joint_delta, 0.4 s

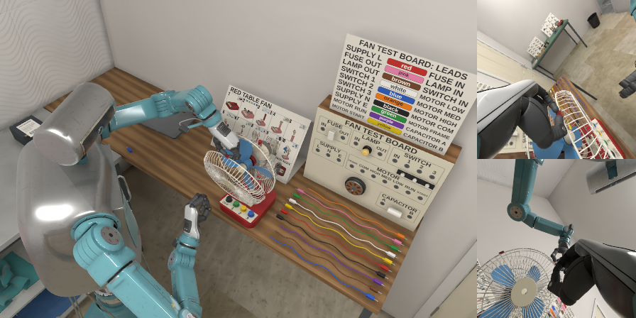R joints 49 51 -97 123 -106 -62 115, 397 -62 265, 86 51 1, -18 29 94, 0, tips 17 39 106, 19 51 108, 6 44 68. L joints 90 14 -54 97 67 -94 16, 487 -6 380, 13 10 -99, -57 82 1, 2, tips 17 -33 107, 19 -56 108, 6 -44 63. Torso joints 348. Base. Camera 173 -850 1281, 27 65 -71, 93 -36 2

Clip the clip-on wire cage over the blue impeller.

Rt500501499i500499499m500500500 L501503501495498500498498t502492495i501508495m500500500 B500500500
